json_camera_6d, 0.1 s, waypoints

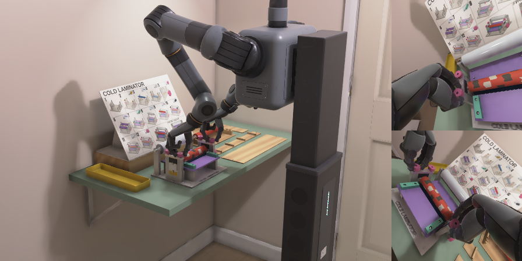R 66 32 2101, 0 95 31, -97 -7 22, 21, tips 17 27 123, 25 66 125, 6 63 124, -13 40 67. L -59 83 1942, 1 95 31, 97 6 -22, 18, tips 17 -29 124, 25 -64 125, 6 -64 125, -13 -40 66. Base. Camera 799, 0 -95 -31
{"right": {"position": [0.066, 0.032, 2.101], "rotation": [-0.235, 0.299, -0.925, -0.972, -0.071, 0.224], "gripper": 0.021, "thumb": [0.017, 0.027, 0.123], "index": [0.025, 0.066, 0.125], "middle": [0.006, 0.063, 0.124], "ring": [-0.013, 0.040, 0.067]}, "left": {"position": [-0.059, 0.083, 1.942], "rotation": [0.232, -0.303, 0.924, 0.973, 0.063, -0.224], "gripper": 0.018, "thumb": [0.017, -0.029, 0.124], "index": [0.025, -0.064, 0.125], "middle": [0.006, -0.064, 0.125], "ring": [-0.013, -0.040, 0.066]}, "base": [0.000, 0.000, 0.000]}

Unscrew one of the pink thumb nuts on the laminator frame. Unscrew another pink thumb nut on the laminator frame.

{"right": {"position": [0.067, 0.032, 2.101], "rotation": [-0.104, 0.306, -0.946, -0.995, -0.031, 0.100], "gripper": 0.000, "thumb": [0.022, 0.068, 0.103], "index": [0.024, 0.045, 0.117], "middle": [0.006, 0.046, 0.115], "ring": [-0.013, 0.041, 0.064]}, "left": {"position": [-0.060, 0.083, 1.942], "rotation": [0.093, -0.310, 0.946, 0.996, 0.024, -0.089], "gripper": 0.001, "thumb": [0.021, -0.062, 0.109], "index": [0.024, -0.046, 0.118], "middle": [0.006, -0.049, 0.117], "ring": [-0.013, -0.040, 0.064]}, "base": [0.000, 0.000, 0.000]}
